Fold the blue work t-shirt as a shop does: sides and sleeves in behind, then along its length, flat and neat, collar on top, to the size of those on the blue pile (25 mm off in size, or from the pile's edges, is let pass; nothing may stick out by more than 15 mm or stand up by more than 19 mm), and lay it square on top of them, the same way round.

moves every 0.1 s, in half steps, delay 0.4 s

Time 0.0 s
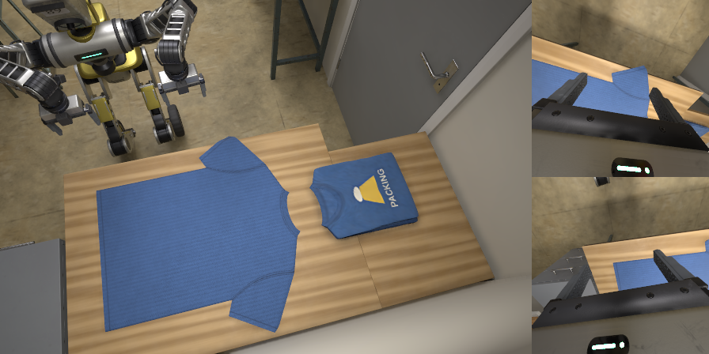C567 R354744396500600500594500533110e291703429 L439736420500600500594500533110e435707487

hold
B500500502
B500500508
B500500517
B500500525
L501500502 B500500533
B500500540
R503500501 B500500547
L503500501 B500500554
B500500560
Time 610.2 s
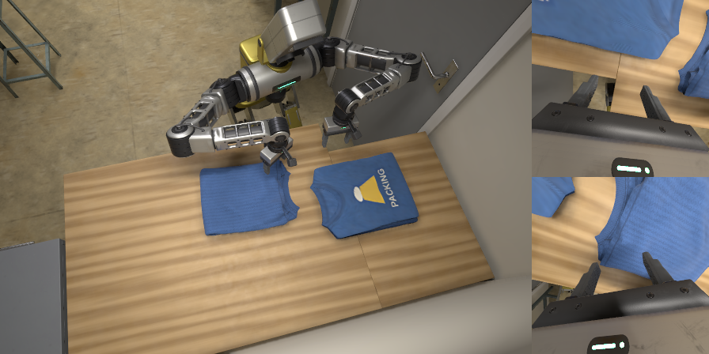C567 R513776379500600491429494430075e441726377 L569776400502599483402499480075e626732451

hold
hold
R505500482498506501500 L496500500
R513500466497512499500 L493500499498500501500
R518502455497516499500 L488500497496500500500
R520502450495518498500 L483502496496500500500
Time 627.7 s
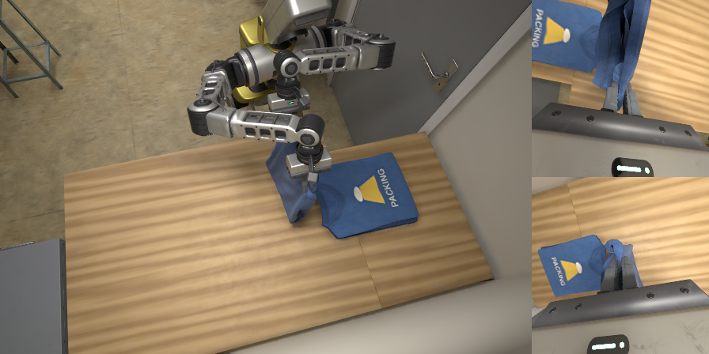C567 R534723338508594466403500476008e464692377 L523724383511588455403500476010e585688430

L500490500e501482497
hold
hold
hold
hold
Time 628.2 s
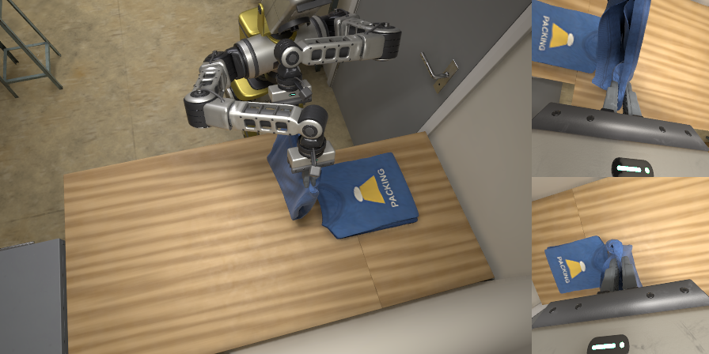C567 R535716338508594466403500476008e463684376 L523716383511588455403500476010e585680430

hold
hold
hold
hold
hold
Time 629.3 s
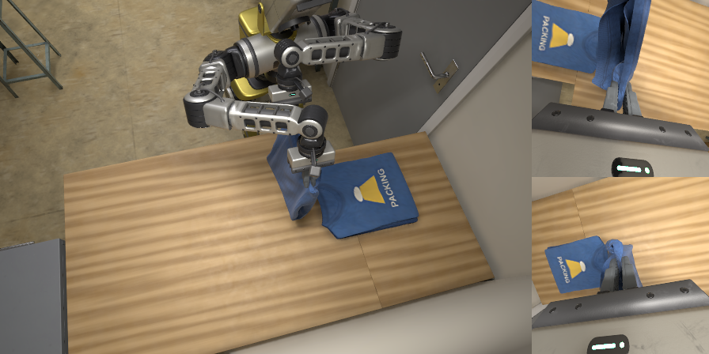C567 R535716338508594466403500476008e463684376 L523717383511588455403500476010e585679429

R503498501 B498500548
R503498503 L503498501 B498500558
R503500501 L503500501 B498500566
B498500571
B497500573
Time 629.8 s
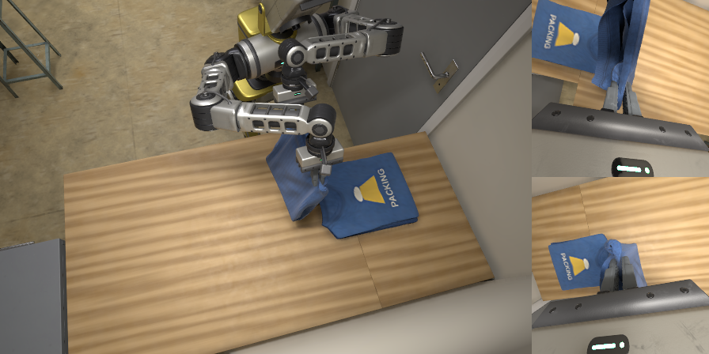C567 R543716339511594467405500470008e469684374 L529717384514588455405500470010e588679434

B497500573
B497499569
B498499563
B498500555
B499500545
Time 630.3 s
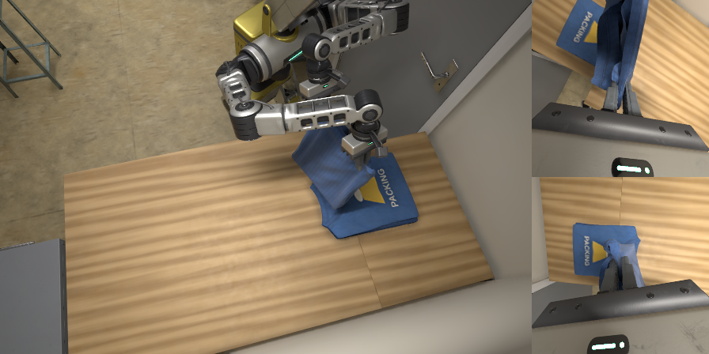C567 R576716353518594471415500447008e496683368 L551717392524588460415500447010e595679456

B499500532
B499500518
R497500497
L497498499
hold
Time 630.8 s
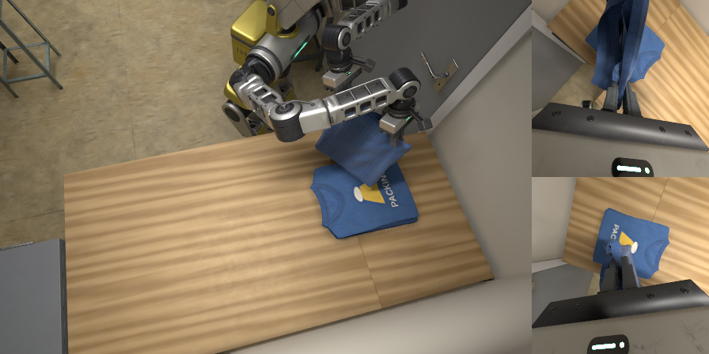C567 R602716373525594476430500428008e522683368 L569717405533588467430500429010e597679478

hold
hold
hold
hold
hold
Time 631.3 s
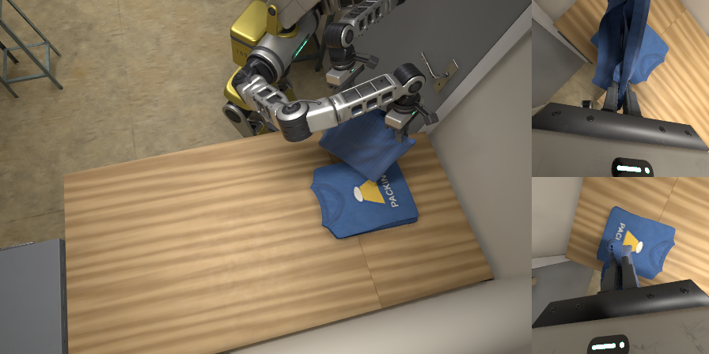C567 R604716374525594476432500427008e523684368 L569716406534588468431500427010e596679479

hold
hold
hold
hold
hold
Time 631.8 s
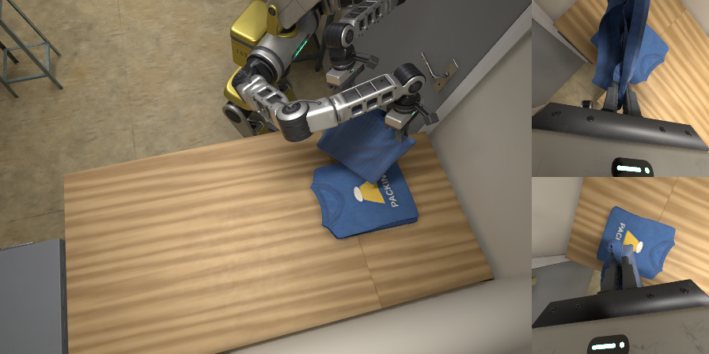C567 R604716374525594476432500427008e523684368 L570716406534588468431500427010e596679479

hold
hold
hold
hold
hold
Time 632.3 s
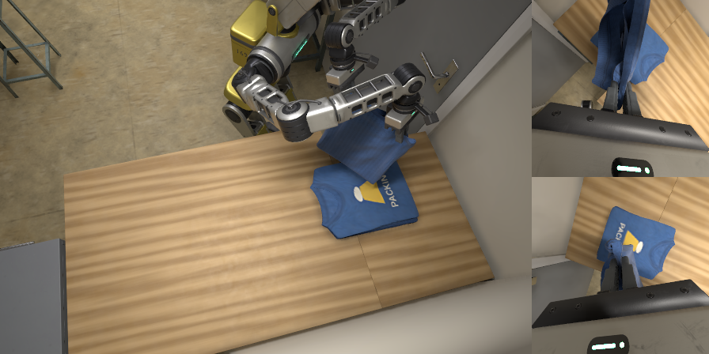C567 R604716374525594476432500427008e523684368 L570716406534588468431500427010e596679479

hold
hold
R507500495501502497500 L510500498499502498500
R513500490500504496500 L520500496498504496500
R519500488501504493500 L524500496498504496500
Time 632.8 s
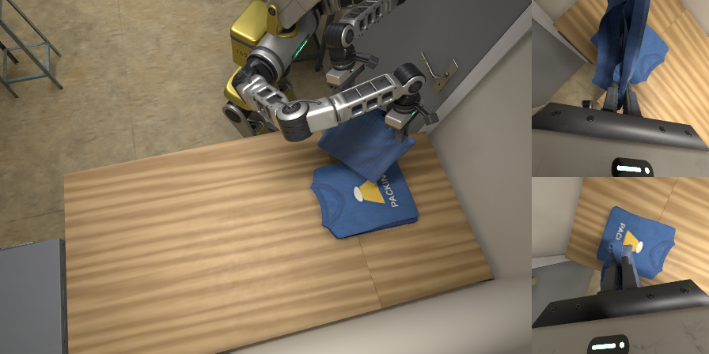C567 R604716374525594476432500427008e523684368 L570716406534588468431500427010e596679479

R520500487501506493500 L526500495500504496500
R520500485500506491500 L530498494499506494500
R521500484500506491500 L532498493498506495500
R523500483502506490500 L534500494498506495500
R525500483502506490500 L536500493499506494500
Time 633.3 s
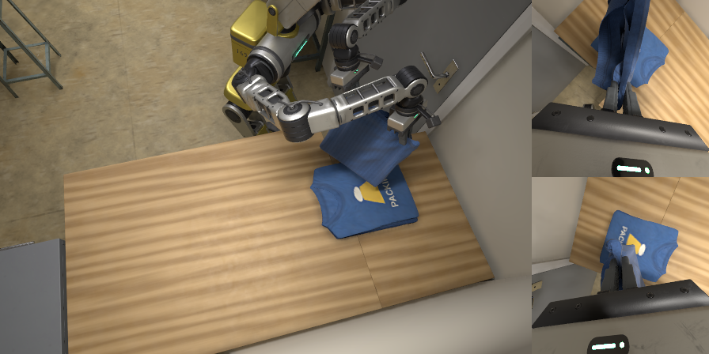C567 R607716372528593476430503429008e523684368 L574717405535587466429501430010e598680480

R527500482502508490500 L536500493499508494500
R527500482501508488500 L538498492499508492500
R529500481501508488500 L542500492499508492500
R528498479501508488500 L542500492500508491500
R529498481503508488500 L544500492500508491500
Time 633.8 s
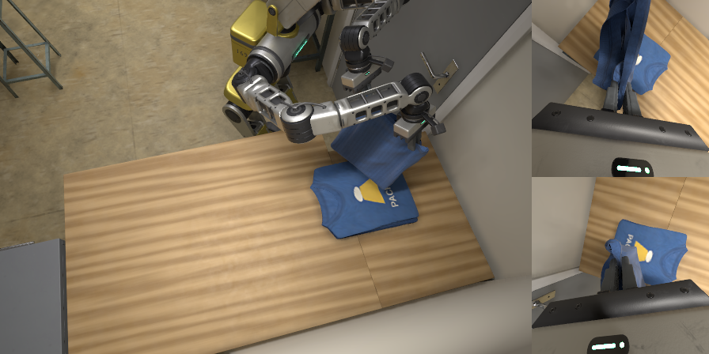C567 R614716367535591476425511435008e526686368 L584717403537585463424505435010e602682483

R529500481503508488500 L542498492500508491500
R529500481503508486500 L545498493500508491500
R530500483503510486500 L544500492500508491500
R528500484501510488500 L544500492500508491500
R528500484501508488500 L545498493500508491500
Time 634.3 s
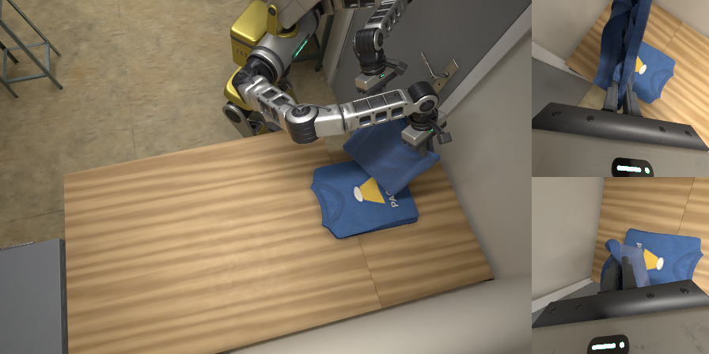C567 R621716362541587475422520440008e529688369 L595717401540582460420511441010e605684486

R528498484503508486500 L545498493500508489500
R528500484503508486500 L544500492502508490500
R526502484503508488500 L544500492502508490500
R526502484503508488500 L543500494502508490500
R525500487501506488500 L541502495502508490500
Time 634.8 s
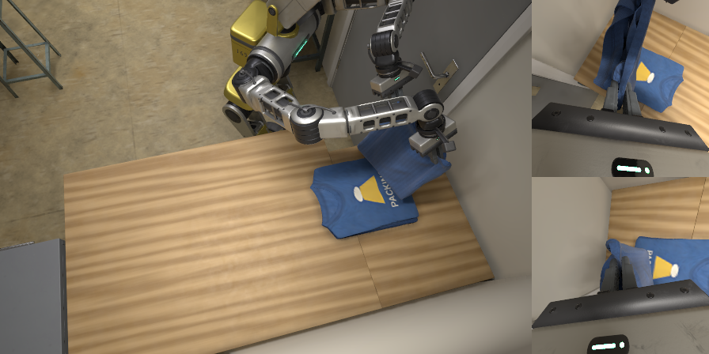C567 R629716357549583473420530448008e532690370 L607716399544579457417518447010e608686488

R525500487501506488500 L541502493502506490500
R523502488501508488500 L538500492500506491500
R523502488501508488500 L537500495501506493500
R521500489501506488500 L537502495503506492500
R520502491501504488500 L535502496503506492500
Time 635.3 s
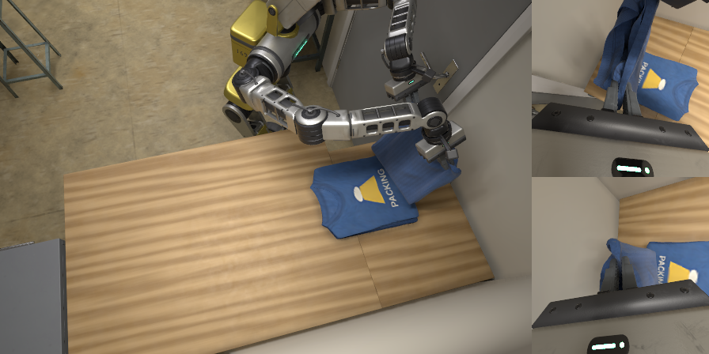C567 R636717353557577471421541455008e536693371 L620717397548576456415527454010e610689490

R518502490502506490500 L533502495503506492500
R516502491502506490500 L531500495501504493500
R516502493502504490500 L527502497501504493500
R515502494501504493500 L527502497501504493500
R513502494501504493500 L524502496502504495500
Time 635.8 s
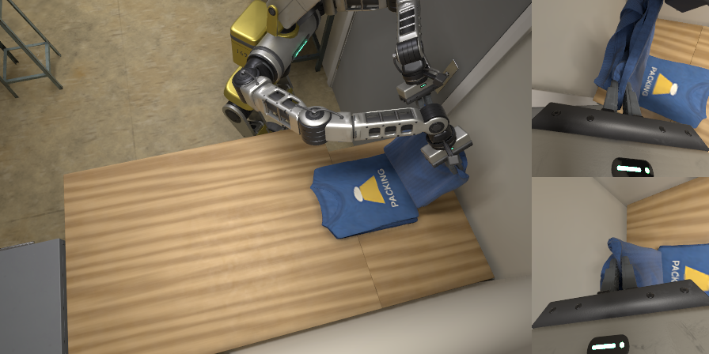C567 R642717350562572469423549460008e538695372 L630718395550574455415534460010e612691490

R513502494501504493500 L523500497502504495500
R510500493501504493500 L519500498502504495500
R509500496 L517500499502502495500
L511500500
R503500501501500497500
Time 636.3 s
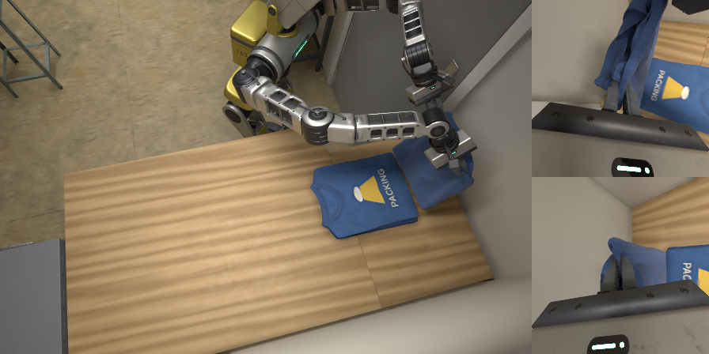C567 R646718348566568468425555464007e540697373 L637718394552572454415539464010e612693490

hold
L498498501502502499500
hold
hold
hold
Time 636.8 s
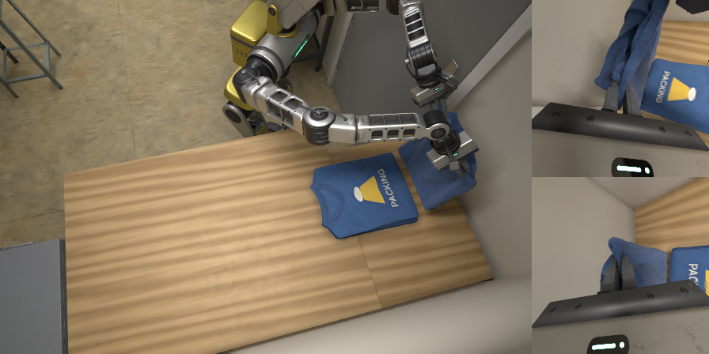C567 R647718347567566467426557465007e540697373 L639718394554571455416541465010e612693490

hold
L500500500
hold
hold
hold
hold
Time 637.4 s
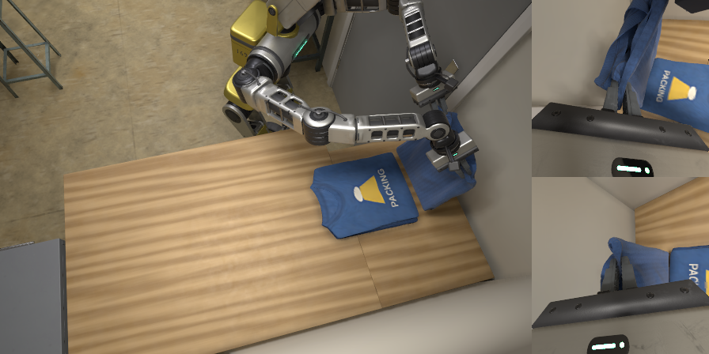C567 R647718348567567467426557465007e540697373 L639718394553572455416541465010e612693490

R500504500 L500504500
R503508501 L500508500
R503512501 L502512499
R503514501 L502512499
R502514499 L500514500
R502514499 L500514500
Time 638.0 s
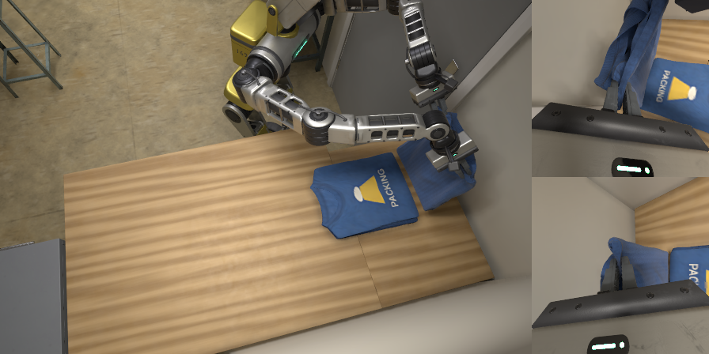C567 R647719348567567467426557465007e540697373 L639719394553572455416541465010e612693490

R502512499 L501514502
R500514500 L500514500
R500514500498500501500 L500514500
R500514500 L500514500
R500514500 L500514500
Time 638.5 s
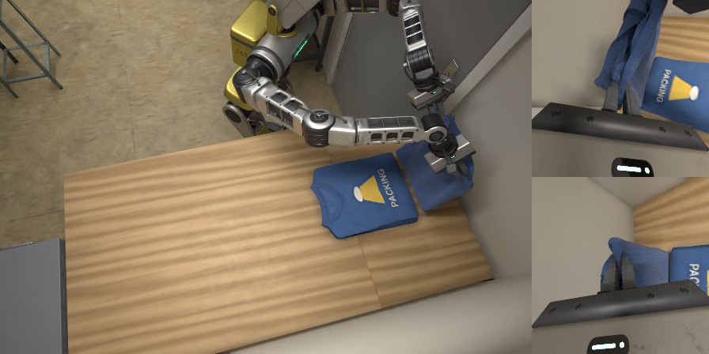C567 R648723348567567467426557465007e540699372 L640723394553572455416541465010e613695490

R500514500 L498514501
R497514499 L496512500498502501500
R492512497501500502500 L490512498
R485512496 L485512496497502503500
R479512496500502504500 L478512494498502505500
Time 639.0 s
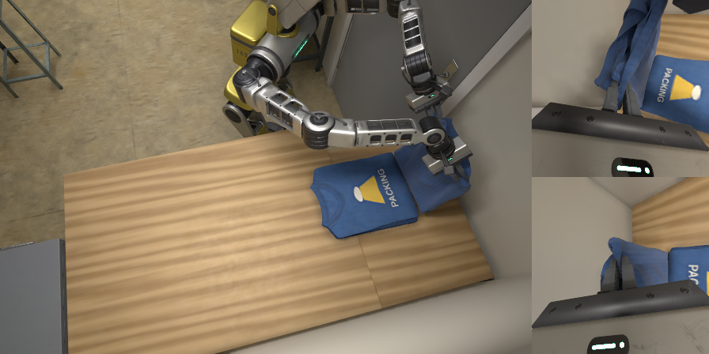C567 R648727348567567467426557465007e540701371 L640727394553572455416541465010e614697490

R473510494501502506500 L471510493498502505500
R471510493501502506500e479490487 L466510493498504505500
R468514492501502506500 L466512491497504508500
R468514492501502506500 L466516491497504508500
R470516491501502506500 L466518493499504507500
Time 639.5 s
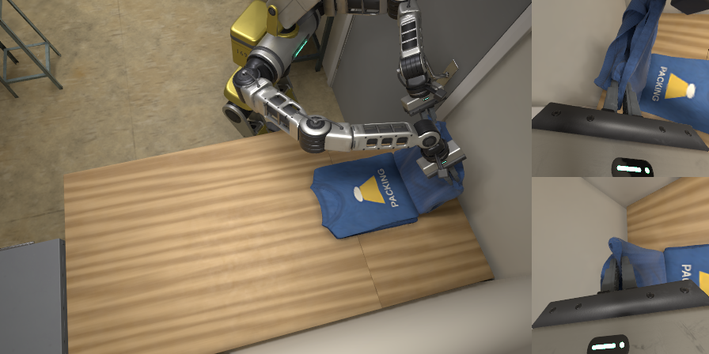C567 R644730347564569466423554465007e537701368 L635730393550572452414537466010e615698490

R470518491501502506500 L466518493499504507500
R468520492501502508500 L466518493500502509500
R468522492501500508500 L466520491500502509500
R466524493501500508500 L466524491497504508500
R466526491500502509500 L464526492497504508500
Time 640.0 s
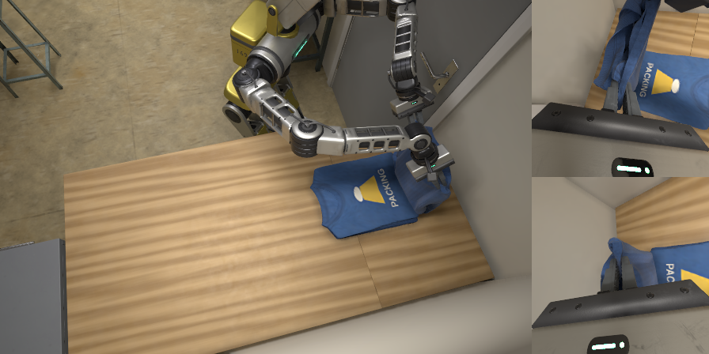C567 R636734345560572466420550466007e532700365 L626734391544574450411531468010e615700489

R466526493500502509500 L464524492498504510500
R466526491501502508500 L463526490500504509500e497508488
R466528491501502508500 L466528491499504507500e497508488
R466528493501502508500 L466528491497504508500e499510492
R468530492501502508500 L466530493497502508500e499512494
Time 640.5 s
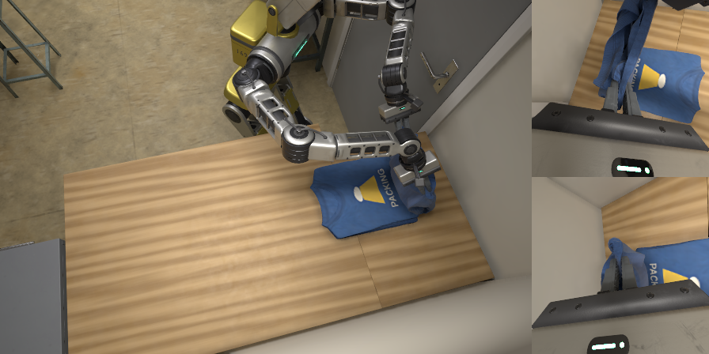C567 R626741342553577465416543467007e525701360 L616741388536577447407522470010e615703487

R468530492501502508500 L466530493499502507500e498514490
R468532492500502509500 L466530493499504507500e499520487
R469532494500502509500 L466532493499504507500e500522489
R471532493501502508500 L468532492499502507500e497518488
R470532491501502506500 L468532492499502507500
